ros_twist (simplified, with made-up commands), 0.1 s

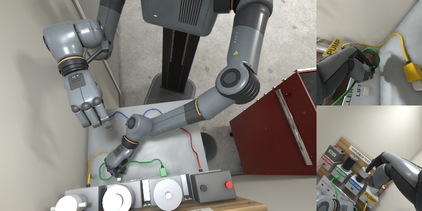R 584 -55 370, 44 39 -81, 61 53 59, 7, tips 17 30 124, 25 63 125, 6 44 75, -13 40 67. L 701 -43 60, 58 23 -78, -69 64 -32, 5, tips 11 -32 124, 25 -60 125, 6 -45 63, -14 -43 56. Base. Camera 656 113 792, -35 -12 -93, -32 95 -1

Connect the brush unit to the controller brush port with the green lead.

right_twist: {linear: {x: 0.000, y: 0.000, z: 0.000}, angular: {x: 0.00, y: 0.00, z: 0.00}}
right_gripper: {position: 0.007}
right_thumb: {thumb_x: 0.000, thumb_y: 0.000, thumb_z: 0.000}
right_index: {index_x: 0.000, index_y: 0.000, index_z: 0.000}
right_middle: {middle_x: 0.000, middle_y: 0.000, middle_z: 0.000}
right_ring: {ring_x: 0.000, ring_y: 0.000, ring_z: 0.000}
left_twist: {linear: {x: 0.017, y: 0.009, z: -0.003}, angular: {x: 0.17, y: 0.08, z: -0.09}}
left_gripper: {position: 0.000}
left_thumb: {thumb_x: 0.000, thumb_y: 0.000, thumb_z: 0.000}
left_index: {index_x: 0.000, index_y: 0.000, index_z: 0.000}
left_middle: {middle_x: 0.000, middle_y: 0.000, middle_z: 0.000}
left_ring: {ring_x: 0.000, ring_y: 0.000, ring_z: 0.000}
cmd_vel: {linear: {x: 0.000, y: 0.000}, angular: {z: 0.00}}
